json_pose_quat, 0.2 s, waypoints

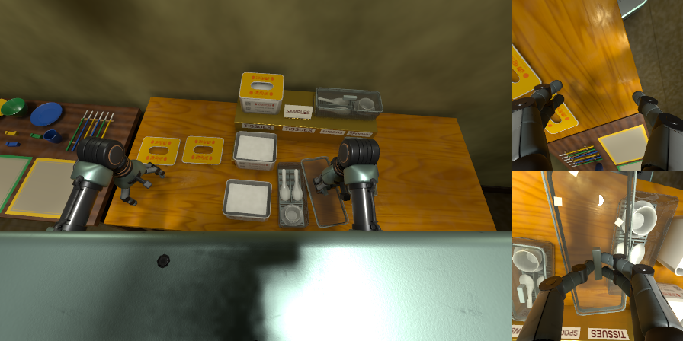R 369 -231 137, -1 5 -100, -14 99 5, 7, tips 0 -12 145, 12 11 147, -12 12 146. L 365 362 147, 0 0 -100, -84 54 0, 102, tips 0 60 145, 12 -59 147, -12 -58 147. Base. Head 0 65. Camera 112 1 834, 42 0 -91, 0 -100 0
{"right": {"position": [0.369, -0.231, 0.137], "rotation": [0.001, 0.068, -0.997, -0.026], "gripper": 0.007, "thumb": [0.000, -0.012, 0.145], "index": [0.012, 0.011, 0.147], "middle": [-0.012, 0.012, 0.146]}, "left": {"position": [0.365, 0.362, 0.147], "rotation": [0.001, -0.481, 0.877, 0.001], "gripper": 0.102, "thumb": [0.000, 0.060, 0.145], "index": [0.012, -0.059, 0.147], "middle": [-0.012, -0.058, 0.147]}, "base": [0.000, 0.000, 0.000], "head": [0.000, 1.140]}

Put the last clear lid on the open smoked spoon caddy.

{"right": {"position": [0.369, -0.230, 0.137], "gripper": 0.000, "thumb": [0.000, 0.003, 0.138], "index": [0.012, -0.002, 0.142], "middle": [-0.012, 0.001, 0.142]}, "left": {"position": [0.365, 0.363, 0.146]}, "base": [0.014, 0.052, -0.058]}
